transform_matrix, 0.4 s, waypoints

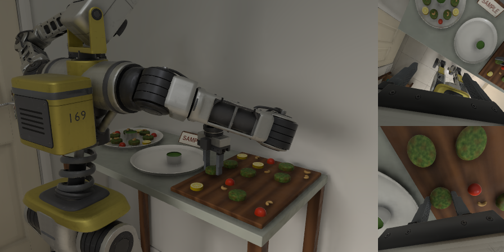R 367 -187 38, 0 0 -100, -29 -96 0, 49. L 218 218 332, 14 3 -99, 20 -98 0, 110. Base. Camera -491 -678 462, 79 54 -27, 56 -83 0
right matrix: 0.957 -0.290 -0.002 0.367 -0.290 -0.957 0.003 -0.187 -0.002 -0.002 -1.000 0.038; gripper: 0.049
left matrix: 0.969 0.202 0.144 0.218 0.199 -0.979 0.030 0.218 0.147 0.000 -0.989 0.332; gripper: 0.110
base: 0.000 0.000 0.000

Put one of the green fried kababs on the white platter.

right matrix: 0.957 -0.291 -0.002 0.367 -0.291 -0.957 0.002 -0.187 -0.002 -0.001 -1.000 0.066; gripper: 0.048
left matrix: 0.969 0.202 0.144 0.218 0.199 -0.979 0.029 0.218 0.147 0.000 -0.989 0.332
